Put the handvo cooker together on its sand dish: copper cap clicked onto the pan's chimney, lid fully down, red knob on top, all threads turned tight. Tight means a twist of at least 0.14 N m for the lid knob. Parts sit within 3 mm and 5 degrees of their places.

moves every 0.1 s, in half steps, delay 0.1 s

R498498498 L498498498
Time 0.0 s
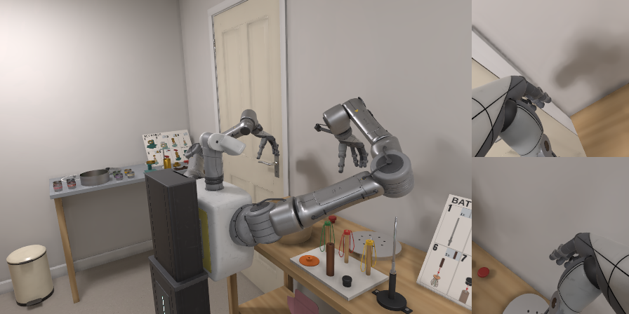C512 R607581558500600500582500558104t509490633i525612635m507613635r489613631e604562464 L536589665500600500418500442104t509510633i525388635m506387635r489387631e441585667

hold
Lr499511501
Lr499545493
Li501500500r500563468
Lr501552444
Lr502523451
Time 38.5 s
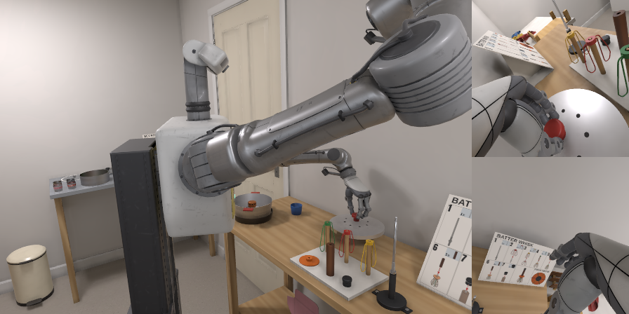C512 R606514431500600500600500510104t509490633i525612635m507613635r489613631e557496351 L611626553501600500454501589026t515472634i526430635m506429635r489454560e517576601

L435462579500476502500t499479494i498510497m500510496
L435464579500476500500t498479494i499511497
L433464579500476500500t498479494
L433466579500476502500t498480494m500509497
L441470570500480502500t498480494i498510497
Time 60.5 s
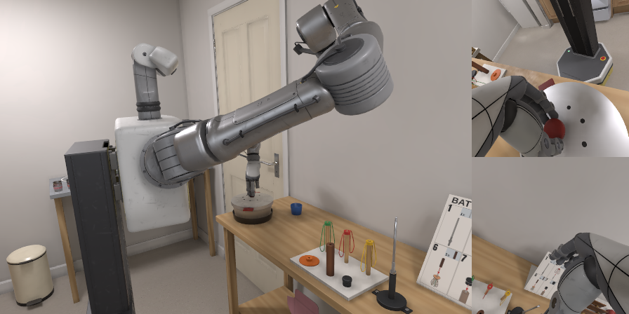C512 R575515477500600500594500535104t509490633i525612635m507613635r489613631e549495387 L511624623505597523517477596029t515473634i525428635m507428635r489454560e432547627

L494500499502604502500t499486496
L494498501502604502500t499485496i499506498m500507498
L496498501502602502500t500483496i499507498
L498500502502602502500t500483496m500508498
L497500504502602502500t500482495i499508498e508494499
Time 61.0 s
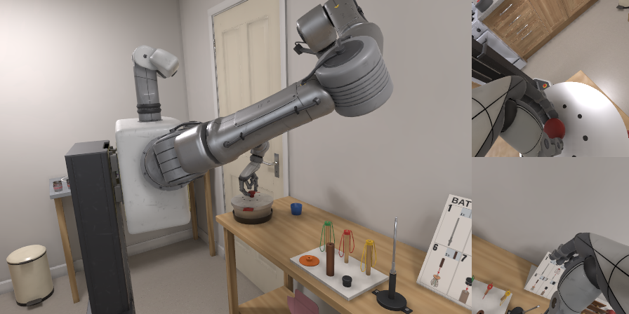C512 R575515477500600500594500535104t509490633i525612635m507613635r489613631e549496387 L511624623522597509589476540028t515473634i525428635m507428635r489454560e440549626

L498498502502572500500t500483495
L498498498502530500500t499483496i499507498
Lt499483496
Lt499484496
Lt499485496i499506498m500507497
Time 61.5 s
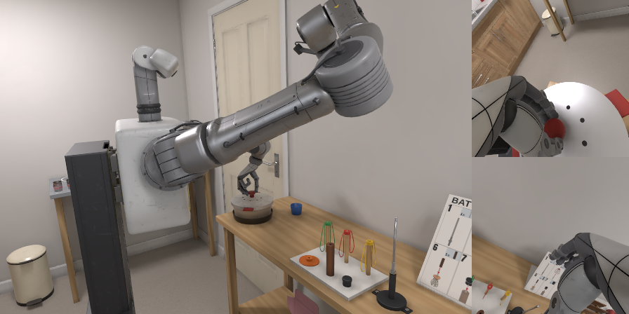C512 R575515477500600500594500535104t509490633i525612635m507613635r489613631e549496387 L511624623523597498597477490028t515473634i526429635m507428636r489454560e440548626

Lt500493499i500503500m500503499
L498496498500498500500t500501500i500499500m500500501
L498496498500496500500m500499500
Li500499500
L499498496500468498500t500501500i500499500m500499500
L499498494500426498500t500502500i500498500m500498500
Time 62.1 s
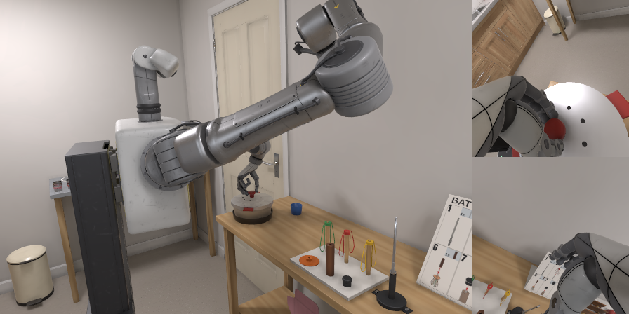C512 R575515477500600500594500535104t509490633i525612635m507613635r489613631e549496387 L510624623523597499597477495032t514475634i526427635m507426636r489454560e440548626

L501496494500402500500t499505500i500494500m500493500r500501502
L501496494500396500500i500494500r500502505
L501498492500396500500t500502500r500503507
L501498494500396500500r500502507
L503496496500396498500r500501505e473490504
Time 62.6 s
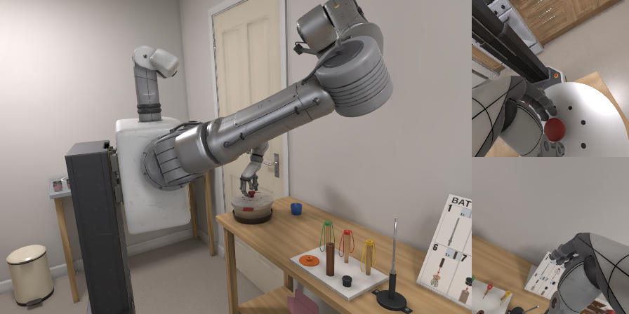C512 R575515477500600500594500535104t509490633i525612635m507613635r489613631e549496387 L511624623515597519563476574043t514479634i526420635m507419636r489456566e439549626

L503498496498394498500r500500503
L503498496498396498500r500500502
L502498498500398498500
L504496501500396498500
L504496501500396498500
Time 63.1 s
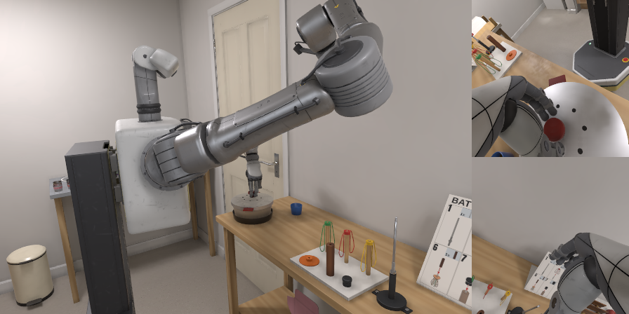C512 R575515477500600500594500535104t509490633i525612635m507613635r489613631e549496387 L511624623492597523471476593043t514479634i526420635m507419636r489457571e429546628

L502498500500396498500e462476500
L500498502500396498500
L500496502503396496500
L500500500502396498500
L500498502502398498500
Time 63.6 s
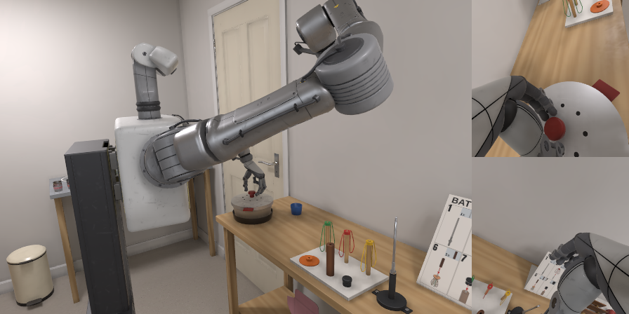C512 R575515477500600500594500535104t509490633i525612635m507613635r489613631e549495387 L511623623476597506407475526043t514479634i526420635m507419636r489457571e418540628

L500498502502398498500
L498498502503396496500
L496498501502396498500e510530500
L495498503502396500500
L496496501502396500500
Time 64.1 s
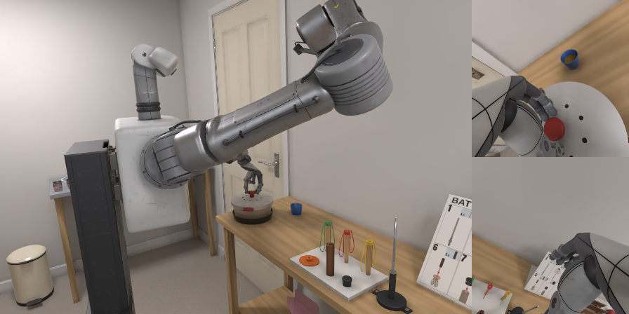C512 R575515477500600500594500535104t509490633i525612635m507613635r489613631e549495387 L511624623482597483427476436043t514479634i526420635m507419636r489457571e415544627

L494496501504396501500
L494498499504396501500e549542497
L494498497502396500500
L492496497502396502500
L492496497502396502500
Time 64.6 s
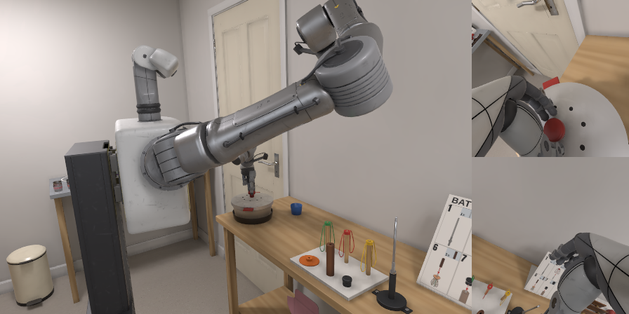C512 R575515477500600500594500535104t509490633i525612635m507613635r489613631e549496387 L511624624505597476514476404043t514479634i526420635m507419636r489457571e423554627

L493498495502398502500e550532492
L495496495502428502500e543512495
L496496497501472504500
L498496498500494502500
hold
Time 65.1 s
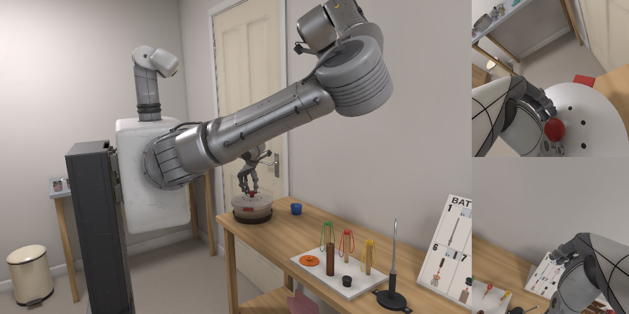C512 R575515477500600500594500535104t509490633i525612635m507613635r489613631e549496387 L511623624516597483568477430043t514479634i526420635m507419636r489457571e432560625

Lm500502499
L498500498t501496500i500504500m500505499
L498500498500498500500i500505500m500505500
L498500498t501496500i500505500m500504500
Lt501496500i500505500m500504500
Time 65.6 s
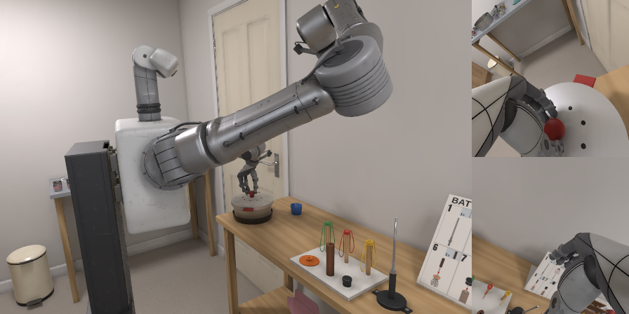C512 R575515477500600500594500535104t509490633i525612635m507613635r489613631e549496387 L511624624517597483569477431035t514475634i526424635m507424635r489457571e433560625

Li500504500m500504500
L498498498500502500500t501496500
L500498500500532500500t500492499i499504499m500503499
L502500500500574500500t501481495i498509498m499508497r500500497
L502502498500598500500t502474492i498512496m499511495
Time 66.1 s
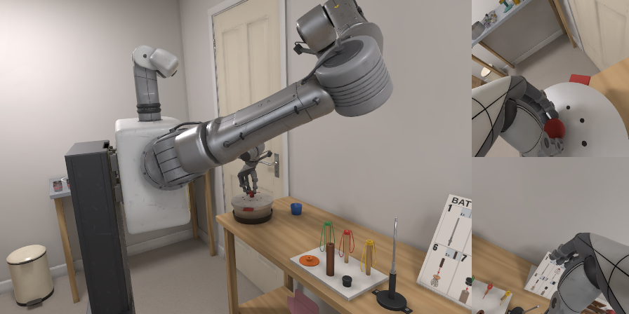C512 R575515477500600500594500535104t509490633i525612635m507613635r489613631e549496387 L511624624513597481556477420030t515473634i526428635m507427635r489457571e432559625

L502500498500606500500t502478493i499510497m500510496r500500497e460464508
L502500498500606498500t501479494i499512497m500510497r500500497
L502500498500606498500t501480494i499511497r500500497
L503500496500606500500t501481495r500499497
L503500494498606500500t501482495i498509498m500508497r500499497
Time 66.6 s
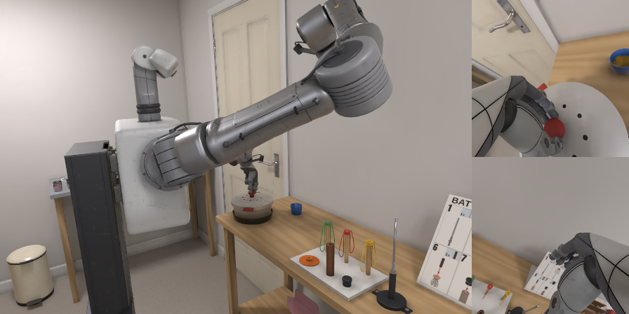C512 R575515477500600500594500535104t509490633i525612635m507613635r489613631e549496387 L512624624490597479464477410028t515472634i526428635m507428635r489457566e421550627

L501500494498604498500t501483496r500499497
L501500494498606498500t501484496i499508498m500507498r500499497e488466500
Re502500502 L499500492498606500500t500485496
L499502492498604500500t500485496r500499498
L497500493498604500500t500486496r500498499
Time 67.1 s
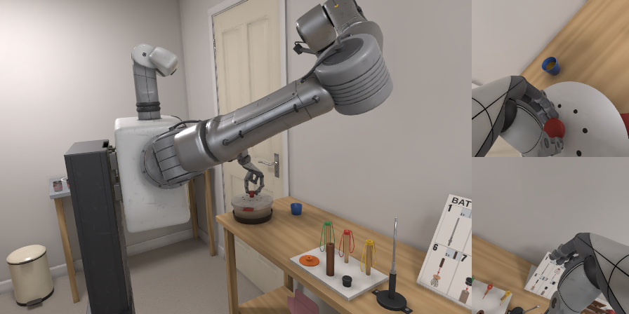C512 R575515477500600500594500535104t509490633i525612635m507613635r489613631e549495387 L512624623476597496405476482028t515472634i526428635m507428635r489455561e415541627

L497500493498606500500t500485496i499507498
L495500493498606500500t500485496
L495500493498604500500t501483496i498508498
L495500495498604500500t501482496
L495500495500606502500t501482495e553522500
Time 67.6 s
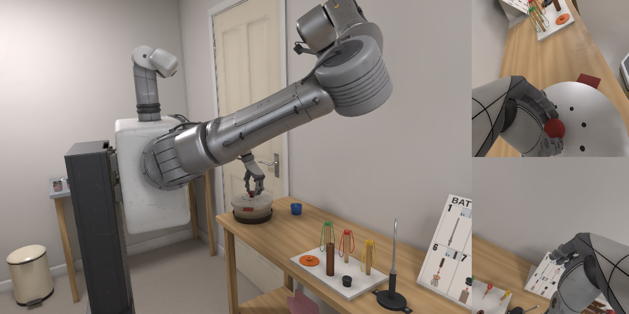C512 R575515477500600500594500535104t509490633i525612635m507613635r489613631e549496387 L511624623484597518432476570028t515472634i526428635m507428635r489453560e421540628

L495500495500606502500t500483496m500508498
L495500495500606502500t500484496m500507498
L494500497500606502500t500484496i499508498
L494500497500606502500t500484496
L494500499502606502500t500485496e552516494
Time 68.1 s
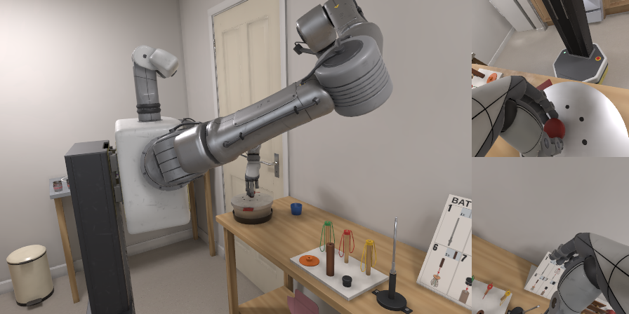C512 R575515477500600500594500535104t509490633i525612635m507613635r489613631e549496387 L511624623507597523522476595028t515472634i526428635m507428635r489453560e432545628

L496500499502606502500t500485497
L496498501502606502500t500485497
L496500501502606502500t500485497i499507499m500506498
L498500502502606502500t500486497e519500497
L498498502502606502500t500487497i499506499m500505499
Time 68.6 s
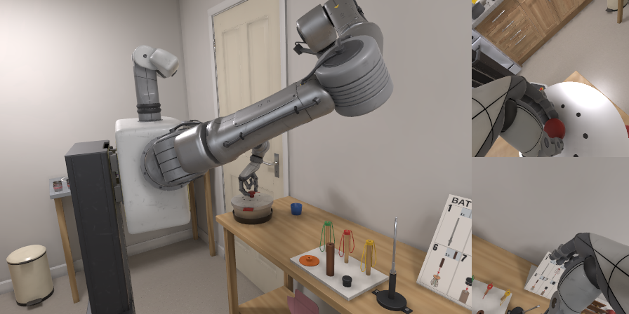C512 R575515477500600500594500535104t509490633i525612635m507613635r489613631e549496387 L510624623523597508592476532028t515473634i526429635m507428635r489453560e440548626

L498500500502574502500t499489497i499505498
L498500498500530500500t499490498i499504499m500504499
L498500498500506500500t499491498m500503499
Lt499489497m500504498
Lt499490498
L499498496t500495499i500502499m500502499
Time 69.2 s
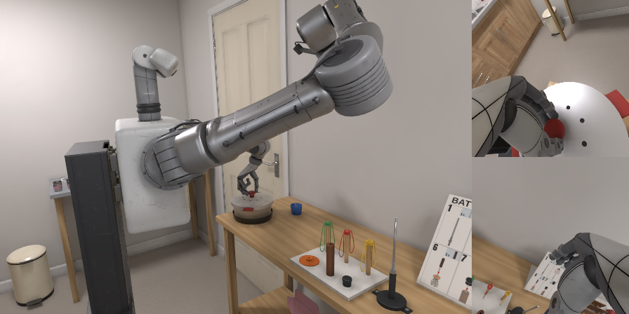C512 R575515477500600500594500535104t509490633i525612635m507613635r489613631e549496387 L510624623523597498597477490029t515473634i525428636m507428635r489453560e440547626

L499496496500498500500t500501500i500500499m500500501
L498496498i500499500m500499500
L498496498500498500500t500501500m500499500
L499496496502468498500t500501500i500499500m500499500
L499498494502426498500t500502500i500498500m500498500
L499498492500404500500t499505500i500494500m500494500r500501502
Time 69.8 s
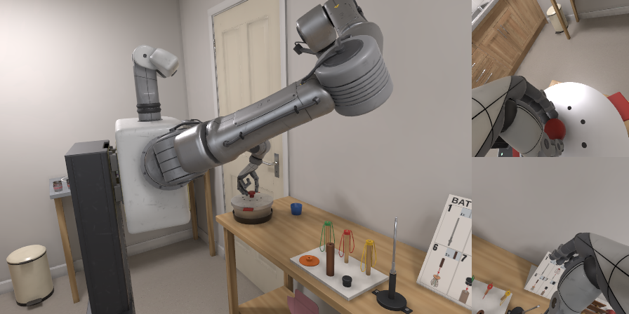C512 R575515477500600500594500535104t509490633i525612635m507613635r489613631e549496387 L510624623524597501597476501032t514475634i526427635m507426635r489453560e440547626

L501498494498398500500i500494500m500494500r500502505
L503498494498398500500t500502500r500501506e494498501
L503498494500398500500r500501506
L503496494500398498500r500501505
L503496494500398498500r500502504
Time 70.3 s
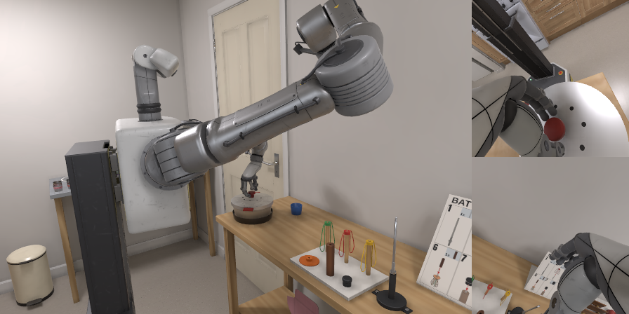C512 R575515477500600500594500535104t509490633i525612635m507613635r489613631e549496387 L511624623513597520556476579043t514479634i526420635m507420636r489455567e438547627

L503498496498398498500
L502498498498398498500e461482504
L502498500500398498500r500500501
L504496501500398498500
L504496501500398498500
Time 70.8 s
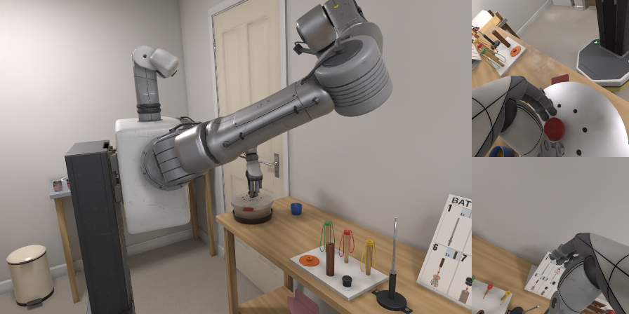C512 R575515477500600500594500535104t509490633i525612635m507613635r489613631e549496387 L511624623491597522466476591043t514479634i526420635m507419636r489457571e427543628

L502498500500398498500
L502498502503398496500
L500498502503398496500
L498498502500398498500
L498498502500398498500
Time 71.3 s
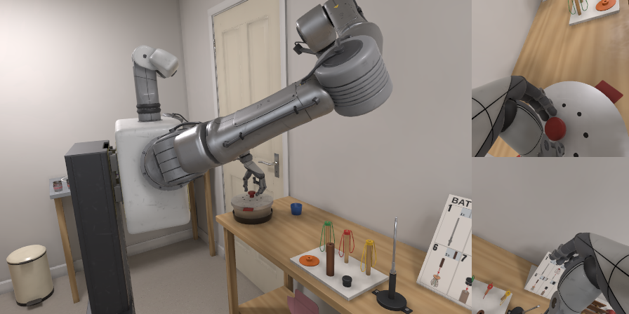C512 R575515477500600500594500535104t509490633i525612635m507613635r489613631e549496387 L512624623476597505406476522043t514479634i526420635m507419636r489457571e417538628

L500498502502398498500
L498498502502398498500
L496498501502398498500e516530500
L496498501504398501500
L496496499504398501500
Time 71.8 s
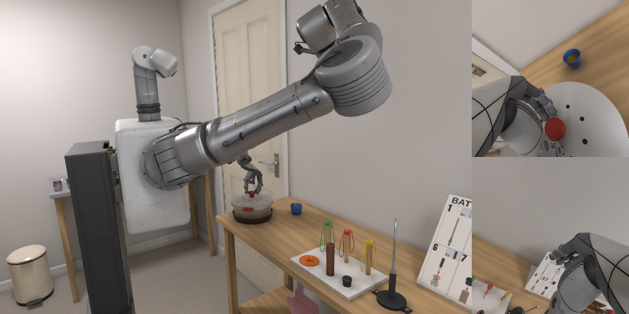C512 R575515477500600500594500535104t509490633i525612635m507613635r489613631e549496387 L511624624483597483429476434043t514479634i526420635m507419636r489457571e416543627

L494496499502398500500
L492498499502398500500e547538497
L494498497502398502500e553536496
L495498495502398502500
L495496495502400502500
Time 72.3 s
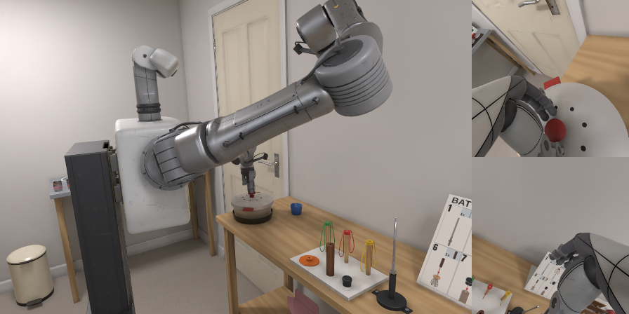C512 R575515477500600500594500535104t509490633i525612635m507613635r489613631e549496387 L511624624505597476515476404043t514479634i526420635m507419636r489457571e425552627

L495496495502430502500
L497498495502472502500
L498498498500494502500
hold
hold
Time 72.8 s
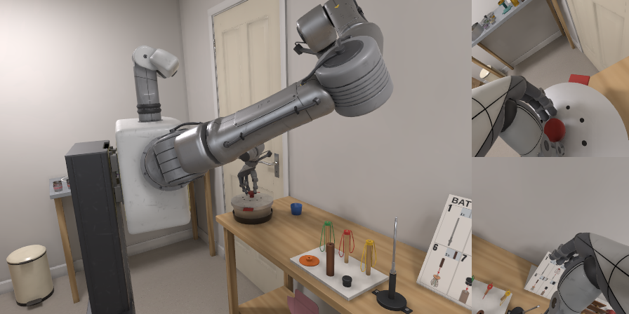C512 R575515477500600500594500535104t509490633i525612635m507613635r489613631e549496387 L511624624515597482561477424043t514479634i526420635m507419636r489457571e432558626

L498498498t500499500m500501500
L498500498500498500500t501496500i500504500m500505500
Lt501495500i500505500m500506500
Lt501495500i500505500m500506500
Lt501496500i500505500m500505500
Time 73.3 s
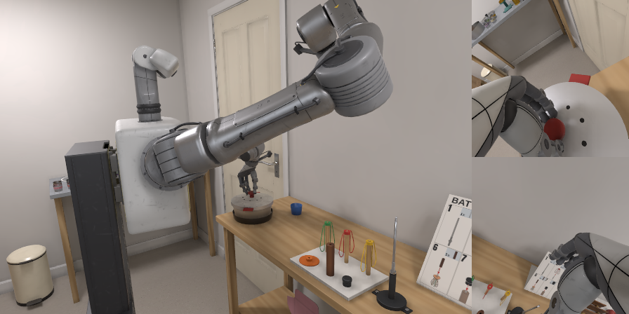C512 R575515477500600500594500535104t509490633i525612635m507613635r489613631e549496387 L511624624515597482561477425034t514475634i526424635m507425636r489457571e432558626

L498498498502506500500t500500499i499500500m500501500
L500500498500542500500t501491498i499503499m500505498r500500498
L502500500500582500500t501483496i499507498m499508497r500500497
L502500500500600498500t502479494i499510497m499510496r500500497e465466507
L502500498500604498500t502476493i499511497m499511496r500500497
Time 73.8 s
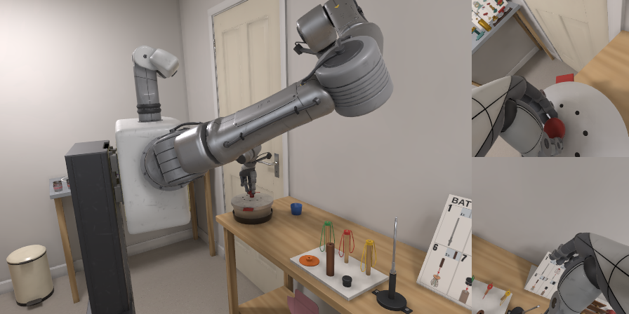C512 R575515477500600500594500535104t509490633i525612635m507613635r489613631e549496387 L511624624506597478526477406029t515472634i525427635m507427635r489457569e429556626

L503500496500604500500t502475492i499511497m500512495r500500497
L503500496500602500500t502475492i499512497r500500497
L503500496498602498500t501476492r500499497
L503500494498602498500t501477493i499511497m500511496r500499497
L501500492498602500500t501478493i498510497r500499497
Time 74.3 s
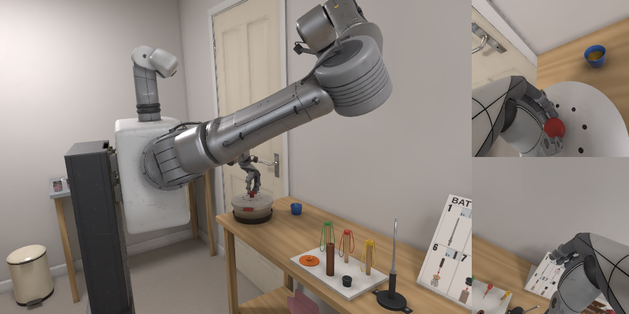C512 R575515477500600500594500535104t509490633i525612635m507613635r489613631e549496387 L511624624484597483437477426027t515471633i526428635m507428635r489456564e418546627

L501500492498604500500t501479494i498509498m500510497r500499497e496466501
L501500494498604498500t501481495m500509497
L499500494498602498500t500481495i499508498r500499498
L499500494500600500500t500482495m500508497r500498499
L497500493500602500500t500482495i499507498
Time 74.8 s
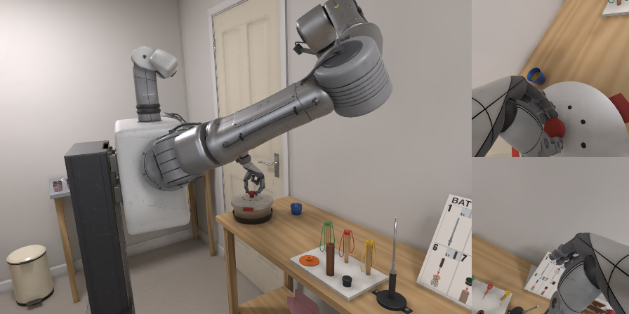C512 R575515477500600500594500535104t509490633i525612635m507613635r489613631e549496387 L512624623477597503403476511028t515472634i525428635m507428635r489454560e416538628

L497500493498602500500t500483495
L495500493498602502500t500483495
L495500493500602502500t500482495i499508498
L495500495500604502500t500480495i499509498m500509497
L493500495500604502500t500479494m500510497
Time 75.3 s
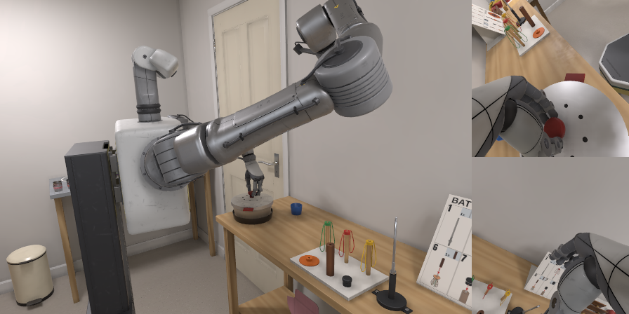C512 R575515477500600500594500535104t509490633i525612635m507613635r489613631e549496387 L511624623490597522454476586028t515472634i525427635m507427635r489453560e424540628

L492500497500602502500t500479494i499510498
L492500497499602504500t500480494e557520495
L492500499501604504500t500481495i499509498m499509497e554514494
L492500499502604502500t500482495i499508498e543512495
L494500501502602502500t500483495m500508497
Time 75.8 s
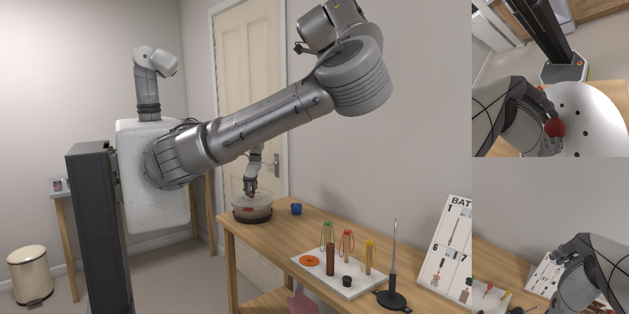C512 R575515477500600500594500535104t509490633i525612635m507613635r489613631e549496387 L511624623512597521546476586028t515472634i526428635m507428635r489453560e436545627

L494498501502602502500t500483495i499507498
L495500503502602502500t499484496
L495500503502602502500t499484496m500507498
L497498504502596502500t499484495
L498498502502560500500t499483495
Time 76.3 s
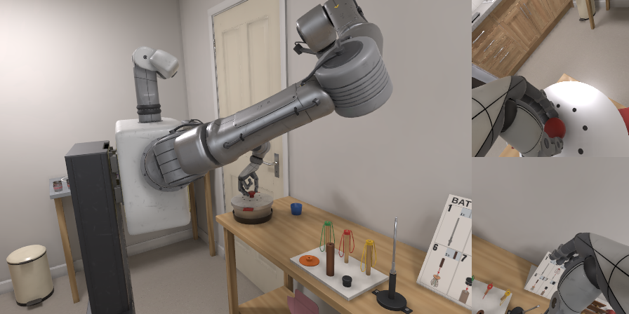C512 R575515477500600500594500535104t509490633i525612635m507613635r489613631e548496387 L511624623523597502597476511028t515472634i526428635m507428635r489453560e441547626

L498498498502520500500t499483495
Lt499486496i499506498m500506497
Lt499489497i499505499m500505498
Lt499491498i499503499m500504499
Lt500497500i500501500m500502500
L498496500500498500500t500500501i501500500m500500501
Lt500501500i500499500m500499500
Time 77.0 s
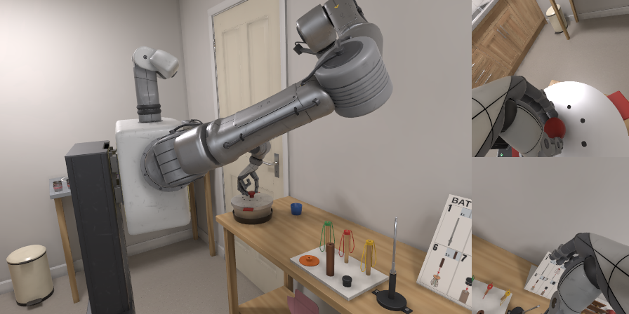C512 R575515477500600500594500535104t509490633i525612635m507613635r489613631e548496387 L511624623523597499597477494029t515472634i526427635m507427635r489453560e441547627

L498496498500492498500e506496499
L499498496500458498500t500500499i500499500m500499499e506496499
L499498494500424500500t500502500i500497500m500497500
L499498492500408500500t499505500i500495500m500494500r500501503
L501496492500404500500r500503507
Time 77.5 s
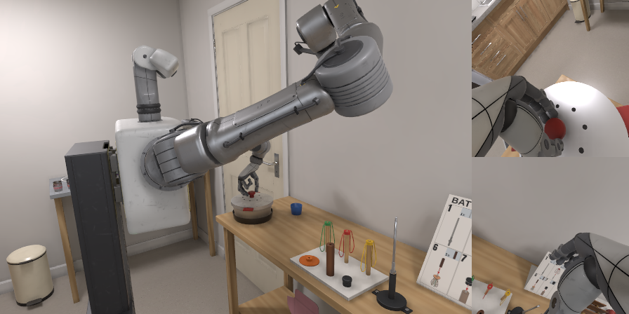C512 R575515477500600500594500535104t509490633i525612635m507613635r489613631e549496387 L511624623523597506594476524033t515474634i526425635m507425635r489453560e441546626

L501498494500404500500i500497500r500503507
L501498496498404500500r500502507
L503498496498402500500e479492503
L505496497496404499500r500500503
L502496498490404498500
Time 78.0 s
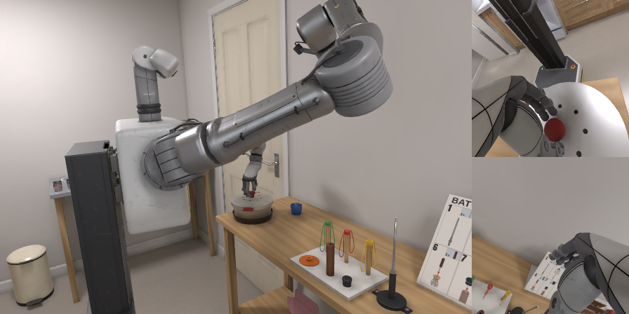C512 R575515477500600500594500535104t509490633i525612635m507613635r489613631e549496387 L511624622508597522538477590042t514479634i526420635m507420635r489457570e437546627

L502498500486404498500
L499498504483404495500
L499498504481404491500e439476503
L498496502482404487500
L496496501484410483500
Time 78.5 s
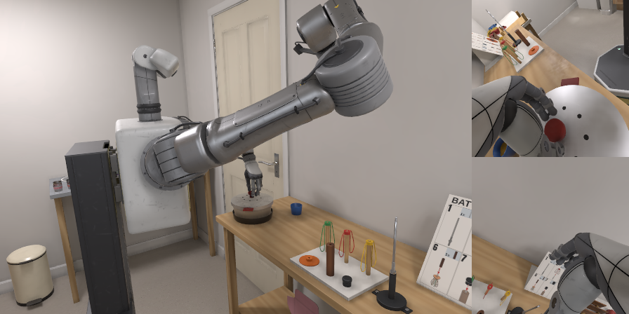C512 R575515478500600500594500535104t509490633i525612635m507613635r489613631e549496387 L511624623494599509451490586043t514479634i526420635m507420635r489456571e424541628

L496494499492446489500
L498496498497482493500
hold
L500500498
Lt500499500i499501500m500502500
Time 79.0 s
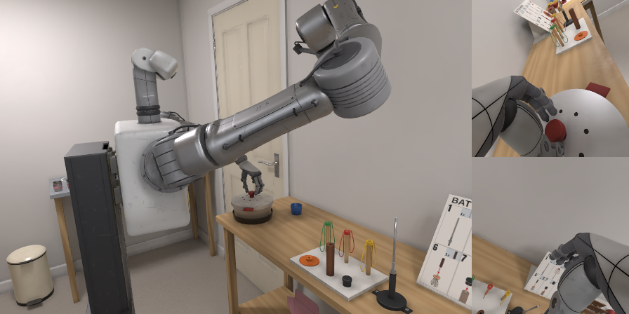C512 R575515477500600500594500535104t509490633i525612635m507613635r489613631e548497387 L511623623500600500419500558043t514479634i526420635m507420635r489456571e414536627

L496500497502498500500t501495500i499504500m500505500
L496500497t501492500i500508500m500508500
Lt502490500i500510500m500510500
Lt500499500i500499500m500501500
Lt500490497i499501499m499503498r500500498
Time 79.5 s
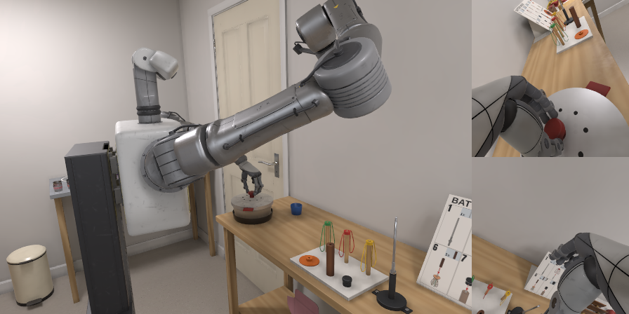C512 R575515477500600500594500535104t509490633i525612635m507613635r489613631e548496387 L511624623500600500418500557029t515473634i526428635m507427636r489456571e414536627

L498500498t502478493i499507497m499509495r500500497
L498506498t503471489i499513496m499513494r500500497
L498510498500508500500t502474491r500500497
L498510498500540500500t502472490i498514496m500515495r500500497
L498508498500574502500t502473491r500500497
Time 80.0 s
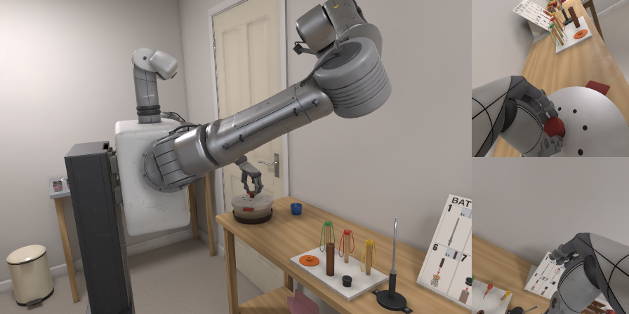C512 R575515477500600500594500535104t509490633i525612635m507613635r489613631e548496387 L511625623500600500420500559026t515469633i526427634m506428634r489456568e414537627

L499508496500590502500t502472490r500499497
L499508496500594502500t502472490r500499497
L497508495500594502500t502472490m499514495r500499497e586546493
L496508497500594502500t502472490r500499497e591538490
L496508497500594502500t502472490e587530487
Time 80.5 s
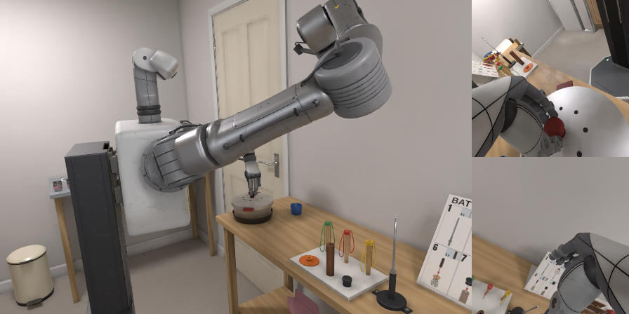C512 R575515477500600500594500535104t509490633i525612635m507613635r489613631e549496387 L511624623501600500485500599026t515470633i525428634m507428634r489455563e431549627

L496508497502588502500t502472490r500499499e577528486
L498508498502556502500t501472490r500499499e548516489
L498508498t501472490
Lt501472490
L496508499500502502500t501472490
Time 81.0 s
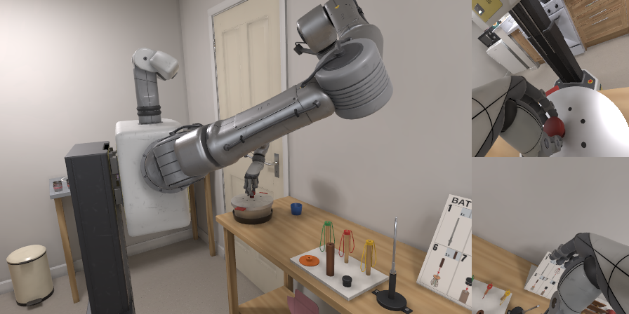C512 R575515477500600500594500535104t509490633i525612635m507613635r489613631e548497387 L511625623501600500542499591025t515470633i525428634m506428634r489454560e444552625

Lt501472490
Lt501472490
Lt501472490
L498506500t501472490
L498502500t500472490
L498500502t500473490
L500498502t500473490
